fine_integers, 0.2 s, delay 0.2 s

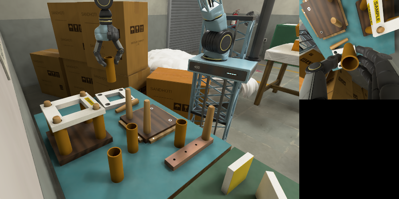R 599 -363 1203, 1 -1 -100, 80 -60 1, 43, tips 0 -33 175, 30 27 177, 0 33 178, -30 26 177. Base. Camera 1185 343 1453, -70 -53 -47, -60 80 0
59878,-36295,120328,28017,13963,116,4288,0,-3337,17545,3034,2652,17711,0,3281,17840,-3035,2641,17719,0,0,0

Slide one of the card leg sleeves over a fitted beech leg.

65184,-26694,122061,28146,13895,156,2810,0,-2869,17421,3034,2704,17751,0,2624,17715,-3034,2610,17710,-17,0,-1
